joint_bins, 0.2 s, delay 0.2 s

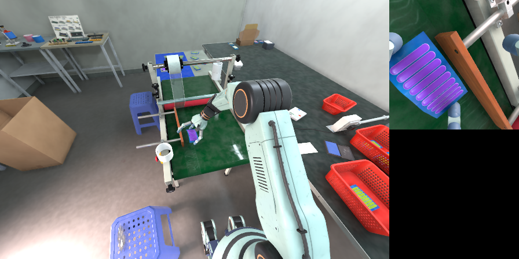R joints -2 43 83 45 58 -63, 536 174 116, -8 60 -80, 82 49 30, 120, tips 0 -70 147, 57 33 147, -58 34 146. Torso joints 241. Base. Head -7 50. Camera 51 200 734, 64 -8 -77, -13 -99 0

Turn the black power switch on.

125 141 110 126 130 135 213 128 128 128 128 128 128 128 128 128 128 128 128 128 128 128
